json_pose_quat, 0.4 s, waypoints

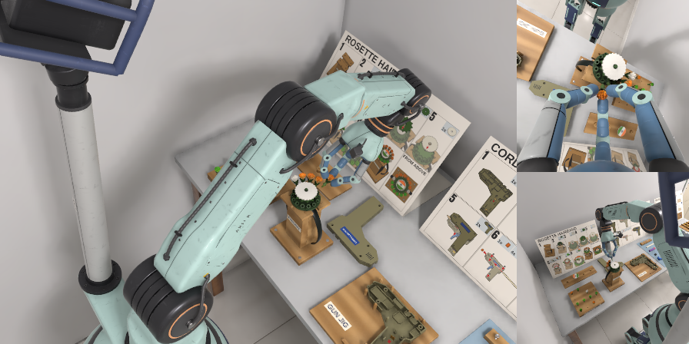R 431 100 1021, -57 13 -81, 9 99 10, 14, tips 0 -16 146, 12 7 146, -13 7 146. Base. Camera -145 -451 1959, 36 53 -76, 83 -56 0
{"arm": {"position": [0.431, 0.100, 1.021], "rotation": [0.302, -0.030, -0.951, -0.061], "gripper": 0.014, "thumb": [0.000, -0.016, 0.146], "index": [0.012, 0.007, 0.146], "middle": [-0.013, 0.007, 0.146]}, "base": [0.000, 0.000, 0.000]}

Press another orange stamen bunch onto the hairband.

{"arm": {"position": [0.426, 0.102, 1.014], "rotation": [0.301, -0.029, -0.951, -0.059], "gripper": 0.000, "thumb": [0.000, -0.014, 0.145], "index": [0.009, 0.005, 0.145], "middle": [-0.010, 0.006, 0.145]}}
